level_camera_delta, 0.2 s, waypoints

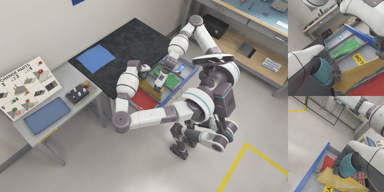R 206 1272 871, 0 100 0, -66 -1 -75, 0, tips 19 51 153, 29 65 155, 5 56 152. L 88 1270 999, 0 100 0, -66 0 -75, 0, tips 21 -40 152, 31 -57 153, 7 -55 151. Base. Camera 2158, 6 84 54, 100 -7 0

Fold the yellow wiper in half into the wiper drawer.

R506504506t506531486i500476490m502495497 L504504505t503474491i498517492m500503497 B500500500
